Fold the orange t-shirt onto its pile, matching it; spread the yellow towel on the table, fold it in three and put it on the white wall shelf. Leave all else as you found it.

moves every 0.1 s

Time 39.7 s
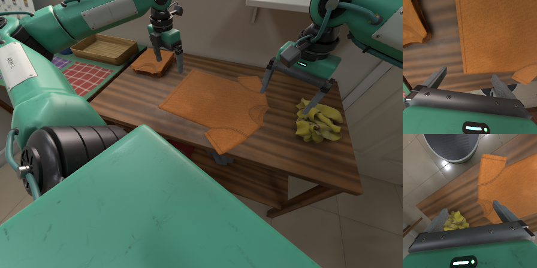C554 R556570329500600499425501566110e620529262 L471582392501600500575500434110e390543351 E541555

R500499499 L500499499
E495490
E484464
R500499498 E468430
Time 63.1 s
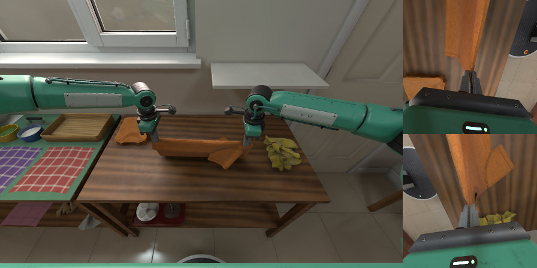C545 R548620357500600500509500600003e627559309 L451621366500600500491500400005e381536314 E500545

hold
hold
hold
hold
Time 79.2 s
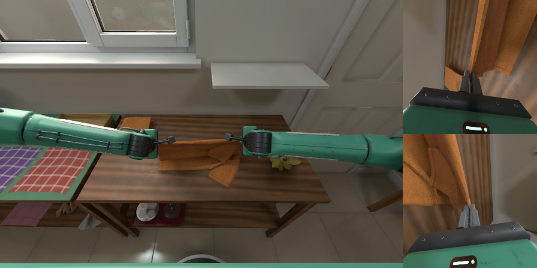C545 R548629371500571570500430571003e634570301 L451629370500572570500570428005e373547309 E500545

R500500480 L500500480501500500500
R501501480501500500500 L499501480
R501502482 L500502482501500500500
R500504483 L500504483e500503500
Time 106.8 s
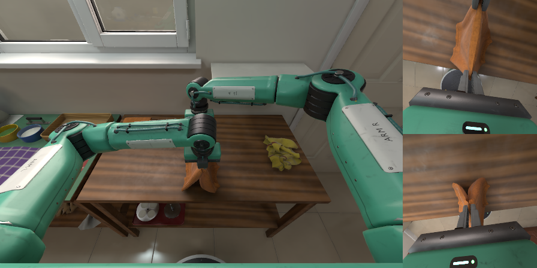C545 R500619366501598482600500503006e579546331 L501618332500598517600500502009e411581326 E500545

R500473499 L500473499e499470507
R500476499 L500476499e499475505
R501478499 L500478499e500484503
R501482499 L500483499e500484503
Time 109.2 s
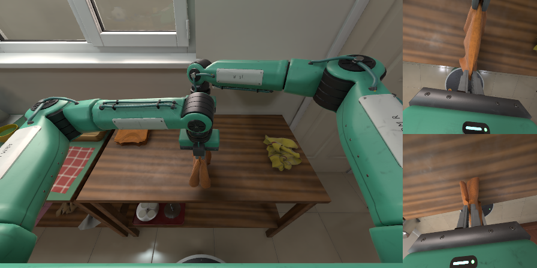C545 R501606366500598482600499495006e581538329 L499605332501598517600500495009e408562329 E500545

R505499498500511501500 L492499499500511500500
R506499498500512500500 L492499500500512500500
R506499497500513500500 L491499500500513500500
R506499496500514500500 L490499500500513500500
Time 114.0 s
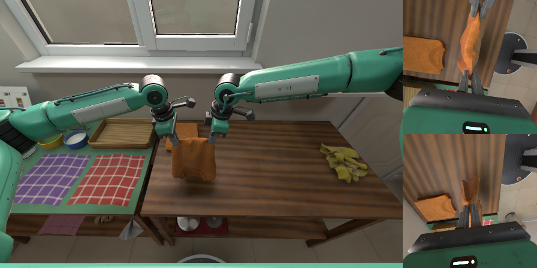C545 R511606347482598499500499400006e608525318 L477605348518598500500500400008e385563316 E500545

B510546501
B508538500
B506529500
B503518500
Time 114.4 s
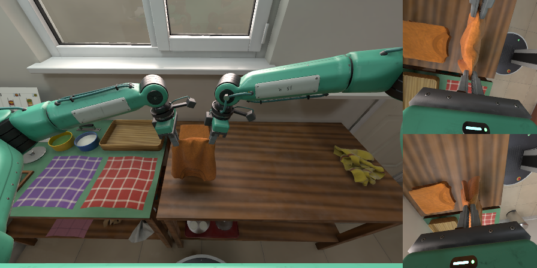C545 R511606347482598499500499400006e607525318 L477605347518598500500500400008e384563316 E500545

hold
hold
hold
hold
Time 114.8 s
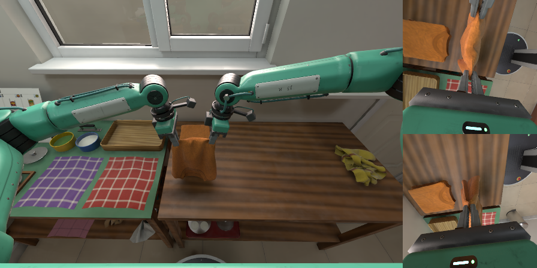C545 R511606348482598500500499400006e605525318 L477605348517599500500500400008e382563317 E500545

hold
hold
hold
hold
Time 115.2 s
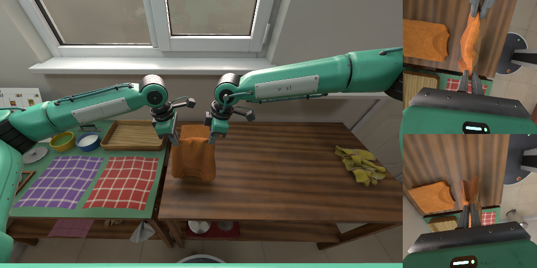C545 R511606347482598499500499400006e605525318 L477605348517598500500500400008e382563316 E500545

hold
hold
hold
hold
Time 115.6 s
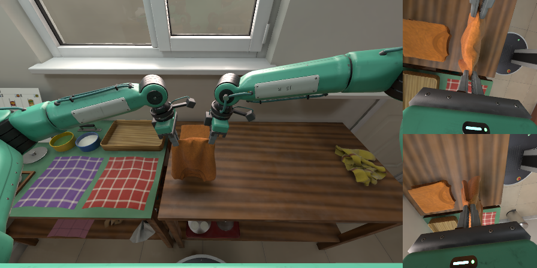C545 R511606348482598499500499400006e605525318 L477605348517598500500500400008e382563316 E500545

hold
hold
hold
hold
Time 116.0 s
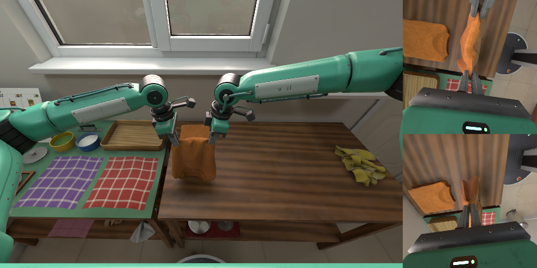C545 R511606348482598499500499400006e605525318 L477605348517598500500500400008e382563316 E500545

hold
hold
hold
hold
hold
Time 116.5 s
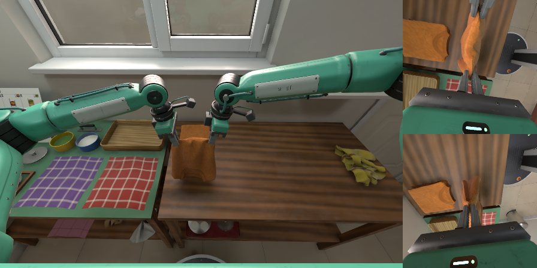C545 R511606348482598499500499400006e605525318 L477605348517598500500500400008e382563316 E500545

R500501502 L500501502
R500504505501501499500 L500504505
R499507509 L499507509
R499508512 L498508513500501500500
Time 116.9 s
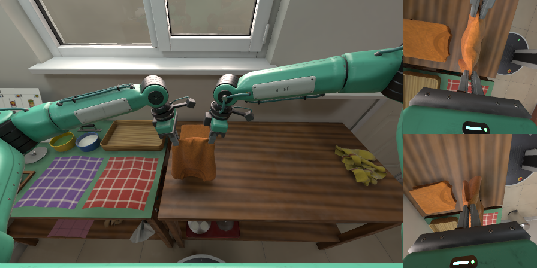C545 R510608350483599500499500400006e603526319 L477607350517598500500500400008e382564317 E500545

R499509516 L498509516
R500509518 L498509518
R500507518 L499508518
R500505517 L499505517
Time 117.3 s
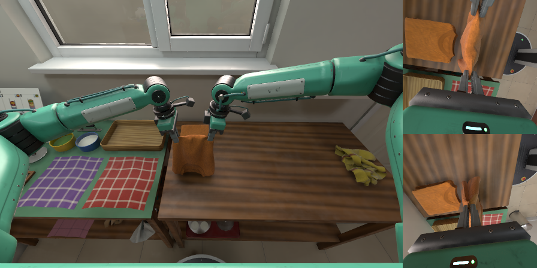C545 R510611356483599500499500400006e601530321 L476610357517598499499499400008e384566317 E500545

R500503517 L500503517
R500501516 L500501517501500500500
R500500517 L500500517
R500500518 L500500517
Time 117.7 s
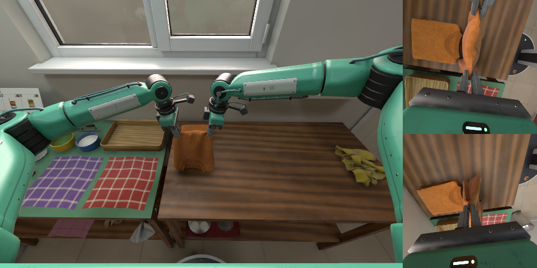C545 R510613364483599500499500400006e599532323 L476612364517598500499500400008e387566319 E500545

R500500518 L500500518
R501500519 L500500519
R501499519 L500499520e510497506
R500499519 L501499520e512496507
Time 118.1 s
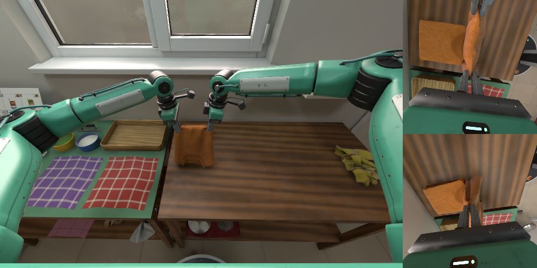C545 R510613373483599500499500400006e596534324 L476612373517598499499500400008e391566321 E500545

R500499519 L500499520
R500500520 L500500519
R501500520 L500499519
R500499519 L500499519
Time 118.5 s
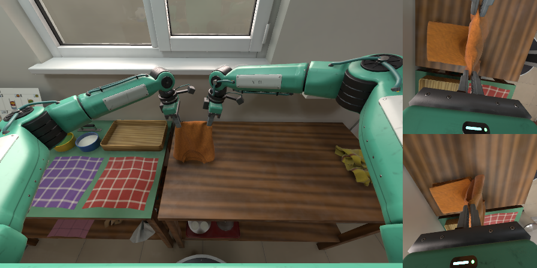C545 R510614382483599500499500400006e592537326 L475613382517598499499499400008e395565323 E500545

R500499518 L501499518
R501500517 L500500518
R501500517 L501500517
R501500517 L500501517
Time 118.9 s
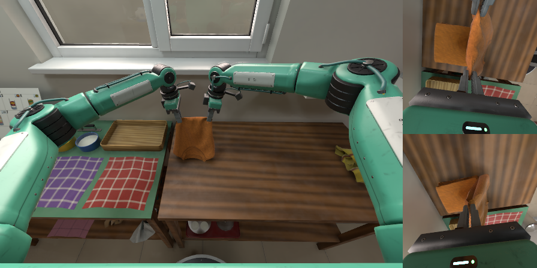C545 R510614390483599500499500400006e588539328 L476613390517598499499499400008e400565326 E500545

R500502516501501500500 L501502516501500500500
R500504516 L500503516
R500506517502500500500 L500506517502500500500
R500508518502500500500 L501508518
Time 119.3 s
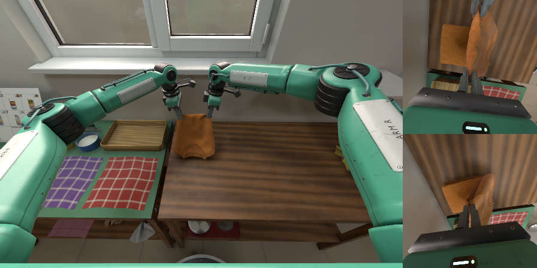C545 R510616397483598501499501400006e583542329 L476615397518598500499500400008e405566327 E500545

R501510518503500500500 L500510518503500500500
R501511517 L500511517503500500500e515501505
R500511516503500500500 L500512516503500500500
R500512514503501500500 L501511515503500500500
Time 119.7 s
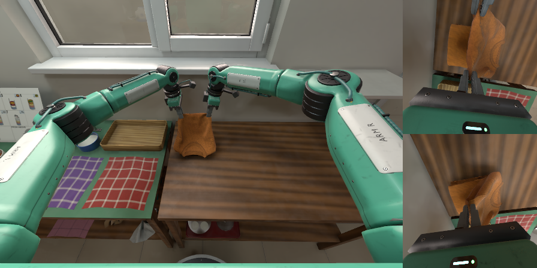C545 R510620405483598504499504400006e578547331 L476620405518598503499503400008e411566329 E500545

R500511512503501500500 L500510513
R501508510502500500500 L500509510502500501500
R501506507 L501506506502500500500
R500503504501500500500 L500504503
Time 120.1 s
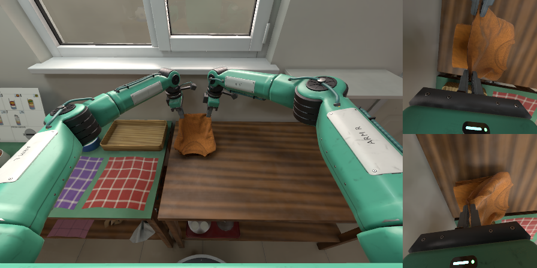C545 R510625410483598506499506400006e574551331 L476624410517598506499506400008e415568330 E500545

R500501501 L499501501501500500500
hold
hold
hold
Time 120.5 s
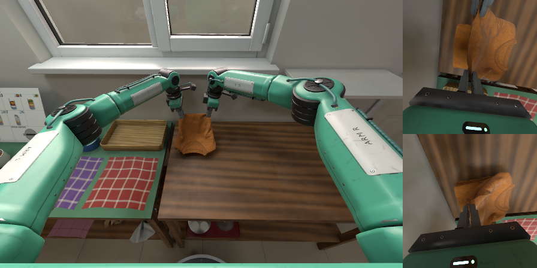C545 R510625410483598507499507400006e573551331 L476625411517598507499507400008e415568330 E500545

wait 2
R500501501 L500502501
R500505503501500500500 L500505504501500500500
R500511507502500500500 L501511507502500500500
R501515510503500500500 L501514510
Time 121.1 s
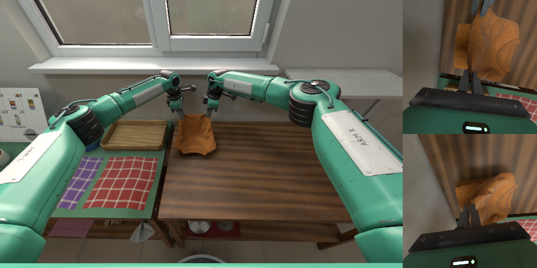C545 R510628412483598508499508400006e571553332 L476627413517598508499508400008e417570330 E500545

R500518511 L501518511502500500500
R501519512503501500500 L500519512503500500500
R500519511 L500519510503500500500
R501517509503500500500 L500517509503500500500
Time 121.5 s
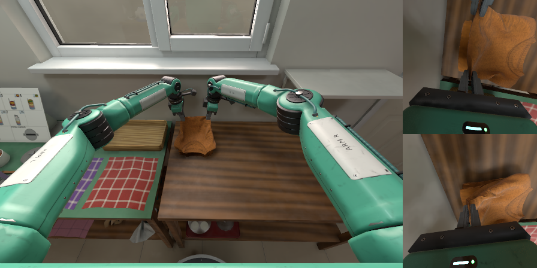C545 R510636418483598511499511401006e565560332 L476635418518598510498511401008e422573330 E500545

R500515506 L501515507
R502515505502500500500 L500515505502500500500
R500515504502500500500 L500514504
R501515503 L499515504502499500500
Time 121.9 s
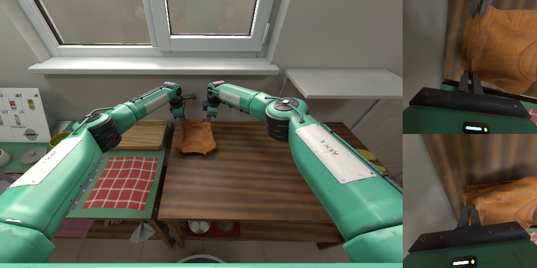C545 R510643421483598513499513401006e559566331 L476642421518598512498513401008e427577330 E500545

R500514502502500500500 L500514503
R501514502 L501514502502500501500
R501513501 L501512502
R500510500501501500500 L500510501501500500500
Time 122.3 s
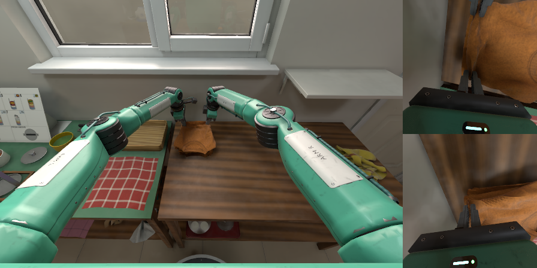C545 R510650423482597515499515401006e552572330 L476649423517597515499515401008e431579330 E500545

R501507499 L500507500
R502503498501500499500 L500504500
R501501496
L500500498
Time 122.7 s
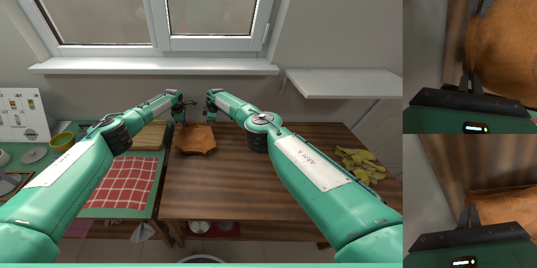C545 R510652424483597515499516401006e546575328 L476651424518597515499515401008e434580330 E500545

hold
hold
hold
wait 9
R501499495500499500500e486505496 L500500496501498500500
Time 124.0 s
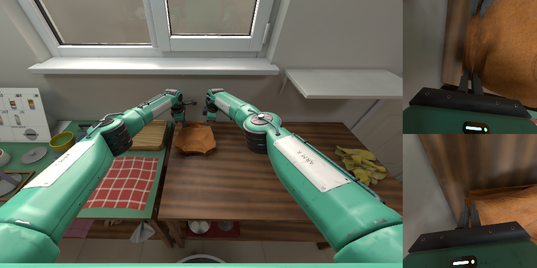C545 R510652424483597516499516401006e546575328 L476651424518597515499515401008e434580330 E500545

R502500495500497500500e476508492 L500501495501497500500
Re480508492 L499501494500496500500
R501500494 L500501495500496500500
L501501496
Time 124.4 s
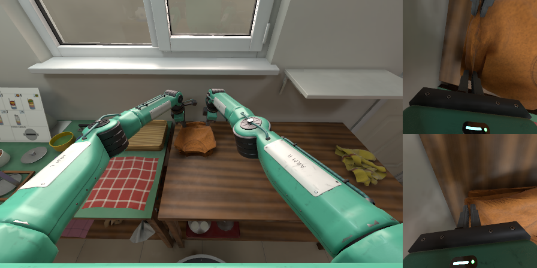C545 R511653424483597515502516401006e539577326 L476651423517597517504516401008e431581330 E500545

hold
L500501497499500500495
hold
hold
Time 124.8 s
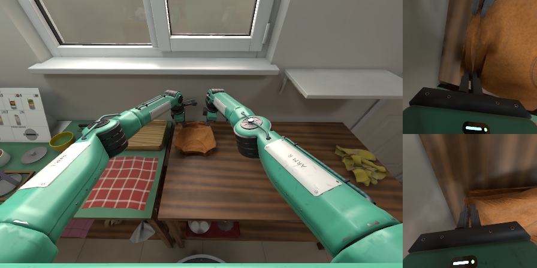C545 R510653424483597515502515401006e539577327 L476652423517597516505516401006e431581330 E500545

hold
hold
R501497496501500500524e518497506 L501499498501500500524
R501494496e533490509 L500496498
R503489496502500501500e536487510 L500492499501500500500e500494501
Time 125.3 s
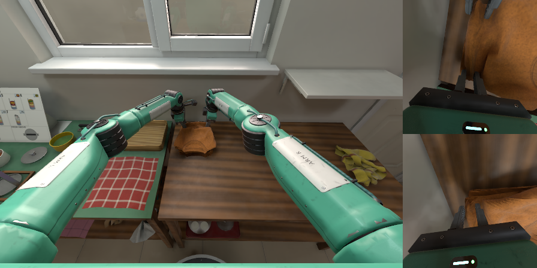C545 R510652424483597516502516401030e547575329 L476651423517597517505516401029e430581329 E500545

R504488495502500501500 L500489499502500500500
R501483497503499501500 L499484499503500500500
R500483497503499500500 L498483499503500500500
R501483498 L498482499
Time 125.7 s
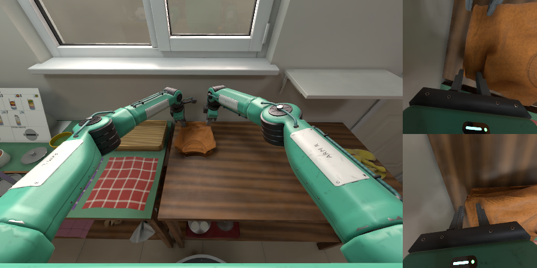C545 R511647424482597519502520402030e558569331 L475646423517597520505520402030e425578330 E500545

R503483498501500500500 L498484498501500500500
R504483494 L498483496
R505482490499501500500 L495482492499500500500
R507481485 L493481486498501500500
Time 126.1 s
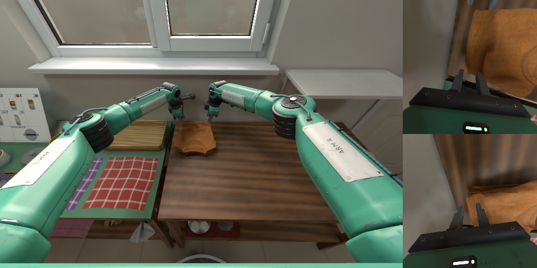C545 R513640422483597520501520402030e565563332 L474640422517596520505520402030e420575329 E500545

R509481480498501500500 L490481481498501500500
R511484477497501500500 L489484478497501500500
R511487475496501501500 L490488477496502500500
R512491473495502501500 L489493475495502500500e481495495
